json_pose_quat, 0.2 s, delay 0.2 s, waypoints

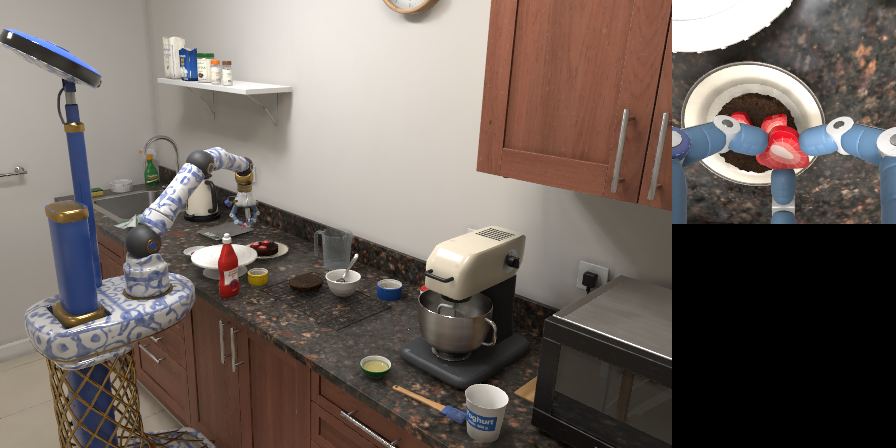R 594 211 127, 0 0 -100, 40 92 0, 25, tips 0 -21 133, 17 10 133, -17 9 133. Base. Camera -676 -1717 871, 65 70 -31, 74 -68 1
{"arm": {"position": [0.594, 0.211, 0.127], "rotation": [0.001, -0.204, -0.979, 0.002], "gripper": 0.025, "thumb": [0.000, -0.021, 0.133], "index": [0.017, 0.010, 0.133], "middle": [-0.017, 0.009, 0.133]}, "base": [0.000, 0.000, 0.000]}

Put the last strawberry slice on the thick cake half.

{"arm": {"position": [0.605, 0.203, 0.118], "rotation": [0.001, -0.328, -0.945, 0.002], "gripper": 0.021, "thumb": [0.000, -0.020, 0.132], "index": [0.016, 0.009, 0.132], "middle": [-0.016, 0.008, 0.132]}}
